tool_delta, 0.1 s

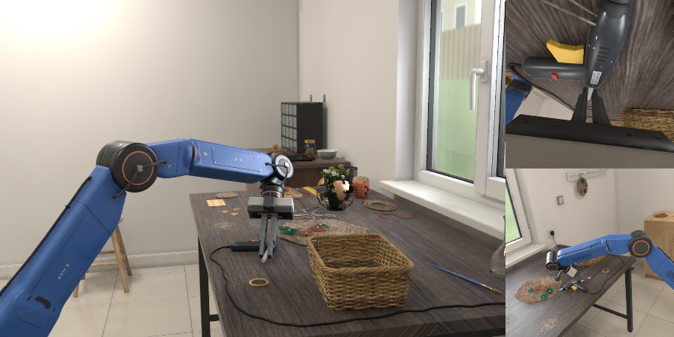R 26 442 1336, -13 73 -67, 98 0 -20, 11. Camera 462, 0 15 99, 100 2 0

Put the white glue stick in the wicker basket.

R486500513500500500499
